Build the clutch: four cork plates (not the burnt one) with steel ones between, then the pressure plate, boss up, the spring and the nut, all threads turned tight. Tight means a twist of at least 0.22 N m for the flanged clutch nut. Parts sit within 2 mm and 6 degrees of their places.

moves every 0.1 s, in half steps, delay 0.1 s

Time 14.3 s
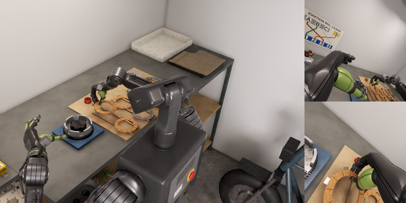C535 R455751602497600502420497560009t515535624i524560625m506560625r490542556l478541551e546726576 L429699484540524588586524455096t515512623i521394624m504394625r487393622l472396602e437749377

R451444439503500499500
R444454430503500499500
R441458428503498497500
R441462428
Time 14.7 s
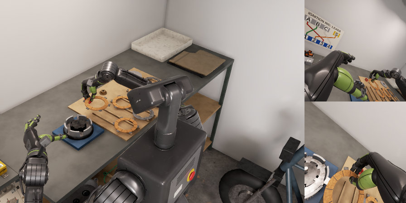C535 R444740589499600504420497560009t515535624i524560625m506560625r490542556l478541551e532724575 L429699484540523589586524455096t515512623i521394624m504394625r487393622l472396602e437749377

R443464429503500499500
R450480436503500499500
R457498446
R472514463
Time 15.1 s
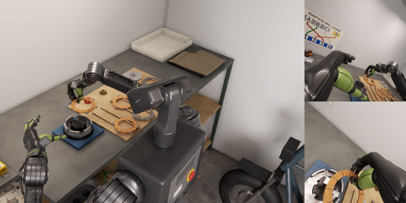C535 R432735574500600505419497559009t515535624i524560625m506560625r490542556l478541551e518722570 L429699484540523589586524455096t515512623i521394624m504394625r487393622l472396602e437749377

R485522479
R497516492t501512496m500493497r500501499l500501500
hold
hold
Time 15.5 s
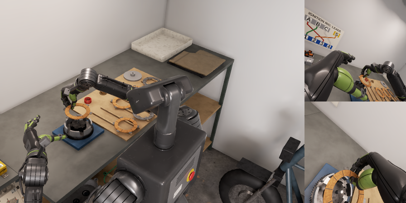C535 R428738570500600506419497559009t515535624i524560625m507559625r490543556l478542551e516724568 L429699484540523589586524455096t515512623i521394624m504394625r487393622l472396602e437749377

hold
R501510498
R500524500
R502534501
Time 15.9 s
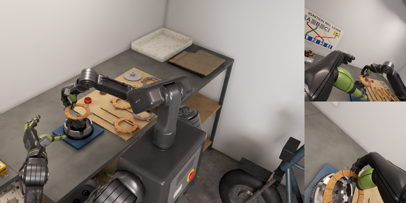C535 R428740570500600505419497559009t516535624i524559625m507559625r490543556l478542551e516725568 L429699484540523589586524455096t515512623i521394624m504394625r487393622l472396602e437749377

R504538502
R502540501499498502500e515516500
R502540501e513516499
R502536501e510516497
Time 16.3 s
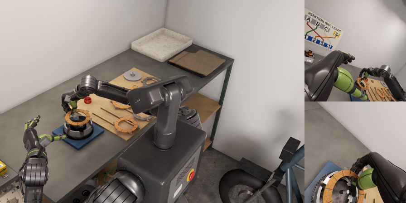C535 R428749571499600505419496559009t516535624i524559625m507559625r490543556l478542551e519729568 L429699484540523589586523455096t515512623i521394624m504394625r487393622l472396602e437749377

R502528501e505512498
R502514501
hold
hold
